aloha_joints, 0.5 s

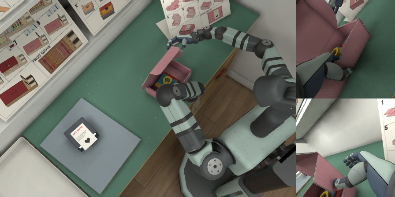R joints 74 37 96 63 16 -40 -28, 626 -77 929, -27 94 -21, 96 26 -7, 53, tips 12 5 104, 18 71 105, 3 71 105, -10 71 102. L joints 117 1 50 116 57 27 22, 456 27 814, 2 -1 -100, -100 0 -2, 0, tips 19 -36 103, 17 -44 105, 4 -41 104, -10 -38 100. Torso joints 662. Base. Camera 38 464 2119, 34 -21 -92, -60 -80 -4
[2.039, 0.011, 0.874, 2.030, 0.991, 0.478, 0.377, 0.00, 0.019, -0.036, 0.103, 0.017, -0.044, 0.105, 0.004, -0.041, 0.104, -0.010, -0.038, 0.100, 1.294, 0.652, 1.682, 1.095, 0.274, -0.696, -0.482, 0.66, 0.012, 0.005, 0.104, 0.018, 0.071, 0.105, 0.003, 0.071, 0.105, -0.010, 0.071, 0.102, 0.662, 0.000, 0.000, 0.000]

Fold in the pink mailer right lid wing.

[2.002, -0.004, 0.855, 2.006, 0.977, 0.479, 0.369, 0.01, 0.019, -0.072, 0.077, 0.016, -0.021, 0.092, 0.004, -0.031, 0.098, -0.009, -0.036, 0.099, 1.282, 0.603, 1.687, 1.096, 0.209, -0.692, -0.527, 0.61, 0.012, 0.008, 0.104, 0.018, 0.067, 0.105, 0.003, 0.067, 0.105, -0.010, 0.068, 0.102, 0.660, 0.000, 0.000, 0.000]
